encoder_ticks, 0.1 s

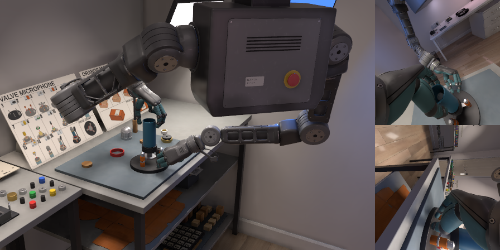R joints 16 16 -70 93 37 -24 -82, 358 168 37, 67 40 -62, -50 87 2, 5, tips 14 33 124, 15 61 125, 6 44 74, -10 40 66. L joints 35 47 -43 101 94 -94 -84, 417 203 187, 0 0 -100, 57 82 0, 60, tips 16 -9 124, 24 -84 125, 6 -84 126, -10 -40 63. Torso joints 503. Base. Camera -975 498 738, 89 -28 -37, -29 -96 3
2235,2233,1253,3109,2467,1772,1120,5,14,33,124,15,61,125,6,44,74,-10,40,66,2449,2585,1555,3202,3119,978,1093,60,16,-9,124,24,-84,125,6,-84,126,-10,-40,63,503,0,0,2048

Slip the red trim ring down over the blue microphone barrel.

2234,2232,1249,3095,2469,1767,1120,4,20,31,124,17,59,125,6,44,74,-10,40,66,2454,2588,1559,3211,3126,971,1104,59,15,-10,124,24,-84,125,6,-84,126,-10,-40,66,503,0,0,2048
